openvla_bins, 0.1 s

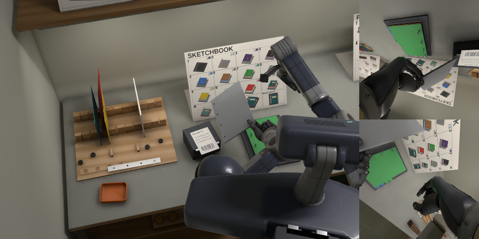R 421 -110 1534, 64 65 41, -27 -31 91, 9, tips 15 30 124, 15 64 126, 6 44 74, -10 40 66, -21 39 60. L 262 14 1562, -53 -59 61, -56 -30 -77, 0, tips 15 -39 124, 22 -54 125, 5 -53 125, -10 -43 56, -22 -42 51. Base. Camera 1422, -4 -63 -77

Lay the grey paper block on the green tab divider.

128 128 128 128 128 128 24 128 128 128 128 128 128 128 128 128 128 128 128 128 128 128 143 134 130 127 116 137 1 128 127 128 128 128 128 128 128 128 128 128 128 128 128 128 128 128 128
